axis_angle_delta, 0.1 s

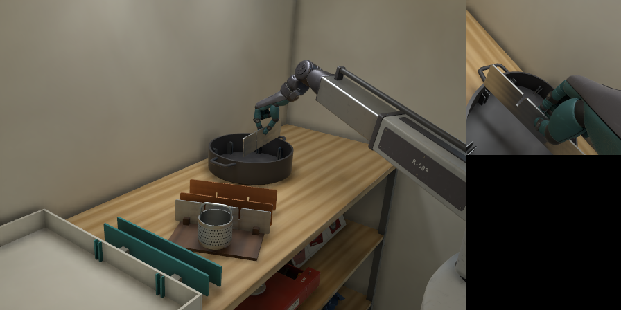R 810 -150 144, 4 6 -100, 92 39 6, 0, tips 15 42 121, 22 57 122, 6 54 122, -7 29 64, -16 31 56. Base. Camera -97 944 614, 64 -67 -37, -71 -70 4

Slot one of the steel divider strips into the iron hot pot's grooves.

position: 0.0 0.0 0.1; rotation: -0.02 -0.02 -1.00 0.5; thumb: -0.2 1.3 -0.6; index: -0.1 -0.5 -0.2; middle: -0.1 -0.8 -0.4; ring: 0.0 0.0 -0.1; little: 0.1 0.0 0.1
base: 0.0 0.0 0.0
